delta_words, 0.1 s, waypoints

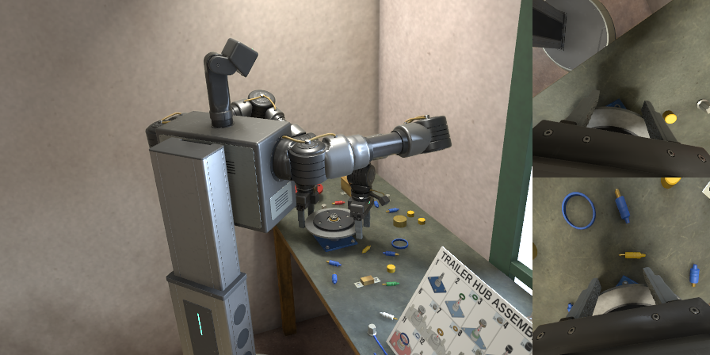R 251 906 1452, 2 100 -1, -48 0 -88, 70. L 65 908 1551, -3 100 1, 47 0 88, 70. Base. Camera 971, -4 43 90, 100 9 0

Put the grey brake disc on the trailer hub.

R left 10 away 4 tipaway 1 tipleft 1 close 1 L right 10 up 3 near 8 tipnear 1 tipright 2 close 1 B501500500
